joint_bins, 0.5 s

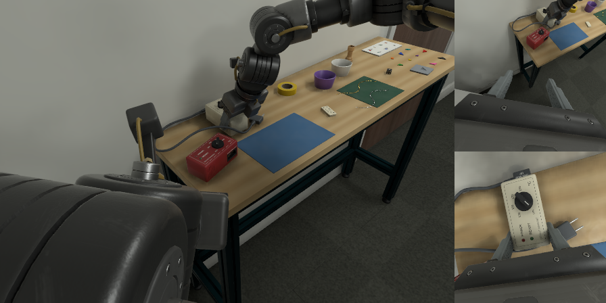R joints 85 80 -101 91 -58 -24 -36, 479 -674 32, 32 -33 -89, -71 -70 0, 62. L joints 95 -2 -90 91 -43 -7 -85, 493 -224 205, 14 -72 -68, -99 -9 -10, 70. Torso joints 685. Camera 392 20 496, 12 -76 -63, -99 -12 -4

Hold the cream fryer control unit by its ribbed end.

129 129 129 130 125 128 129 190 128 128 128 128 128 128 128 161 128
